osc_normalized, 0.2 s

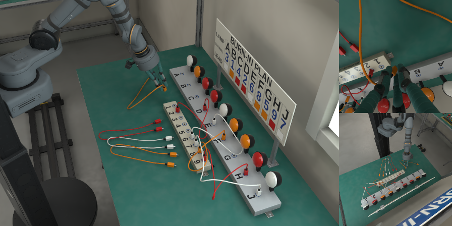R 562 -259 908, 30 -23 -93, 13 97 -19, 17. Base. Camera -314 -1213 1945, 51 53 -68, 71 -70 -2

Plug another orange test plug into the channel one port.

[-0.028, -0.166, -0.051, -0.245, 0.282, 0.281, 0.88, 0.000, 0.000, 0.000]
